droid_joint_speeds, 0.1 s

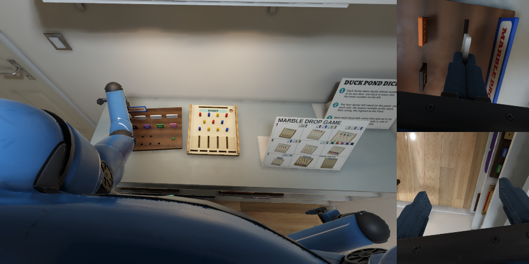R joints 55 -12 123 0 -112 0, 235 -437 127, 0 0 -100, 82 58 0, 94. L joints 40 34 57 -9 -81 -111, 509 616 95, 3 23 -97, 95 29 9, 5. Torso joints 767. Base. Camera 94 21 876, 48 15 -87, 30 -95 0

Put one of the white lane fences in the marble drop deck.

[-0.01, -0.01, 0.01, 0.00, 0.00, 0.01, 0.00, -0.09, -0.30, 0.55, 0.08, -0.18, -0.59, 1.00, 0.000, 0.000, 0.000, 0.00]
